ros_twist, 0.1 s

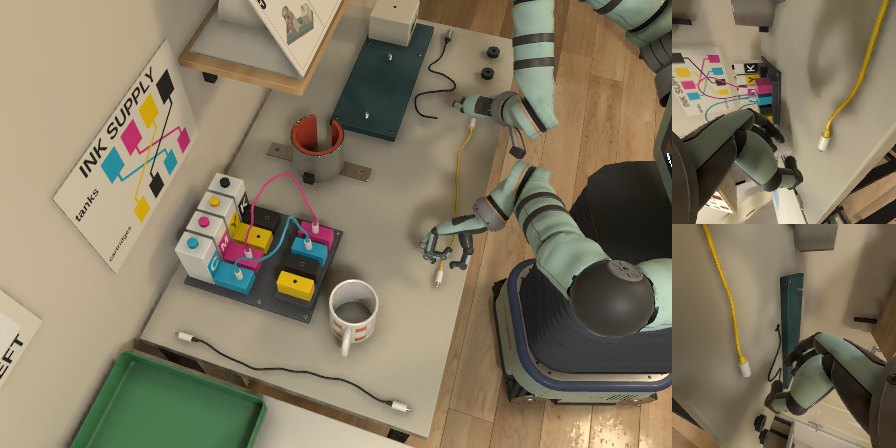R 444 -249 856, -20 -67 -71, 96 -29 0, 13, tips 14 21 91, 14 58 91, 5 36 62. L 551 132 858, 19 67 -72, -96 26 -1, 13, tips 14 -21 90, 14 -57 91, 5 -36 63. Base. Camera 736 554 1739, 1 -50 -87, -100 -1 0

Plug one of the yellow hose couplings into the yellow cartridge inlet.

right_twist: {linear: {x: -0.005, y: 0.000, z: -0.003}, angular: {x: 0.00, y: 0.00, z: 0.00}}
right_gripper: {position: 0.013}
right_thumb: {thumb_x: 0.000, thumb_y: 0.000, thumb_z: 0.000}
right_index: {index_x: 0.000, index_y: 0.000, index_z: 0.000}
right_middle: {middle_x: 0.000, middle_y: 0.000, middle_z: 0.000}
left_twist: {linear: {x: -0.006, y: -0.009, z: -0.011}, angular: {x: 0.00, y: 0.00, z: 0.00}}
left_gripper: {position: 0.013}
left_thumb: {thumb_x: 0.000, thumb_y: 0.000, thumb_z: 0.000}
left_index: {index_x: 0.000, index_y: 0.000, index_z: 0.000}
left_middle: {middle_x: 0.000, middle_y: 0.000, middle_z: 0.000}
cmd_vel: {linear: {x: 0.000, y: 0.000}, angular: {z: 0.00}}
